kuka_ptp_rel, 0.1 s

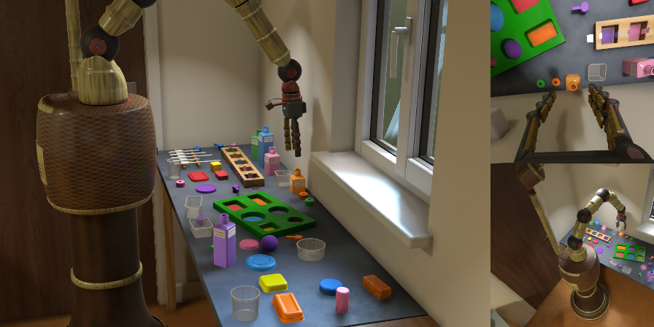R joints 14 40 27 80 0 29 -5, 670 -159 948, 8 -2 -100, 16 99 0, 72. Torso joints 396. Camera -247 -2188 1633, 32 89 -32, 94 -34 0

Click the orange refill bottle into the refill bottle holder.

PTP_REL {A1 -0.05, A2 1.59, A3 0.26, A4 -1.01, A5 0.04, A6 -0.87, A7 0.01}
GRIP(63.5)
